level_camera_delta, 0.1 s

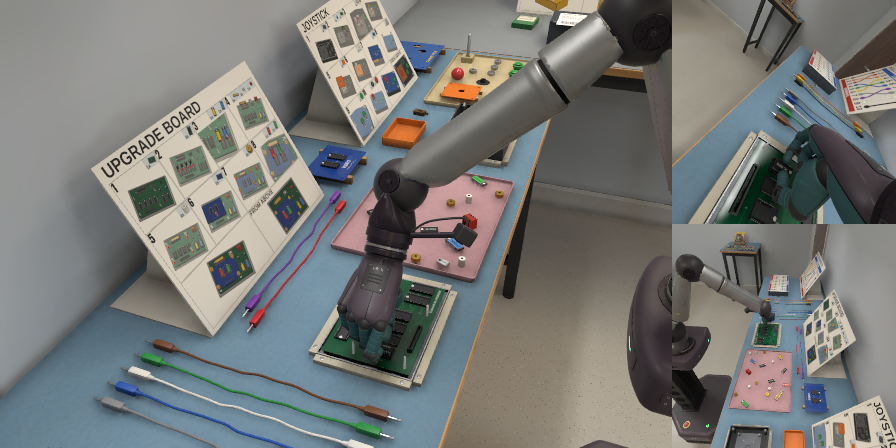R 44 676 652, 0 100 0, -41 0 -91, 4, tips 17 33 106, 18 60 108, 7 45 63, -10 42 56, -22 42 51. Base. Camera 693, -2 57 82, 100 3 0

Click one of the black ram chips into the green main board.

R500500500500500500496t500504498i501495497m500500500r500501500l501499501 B500500500
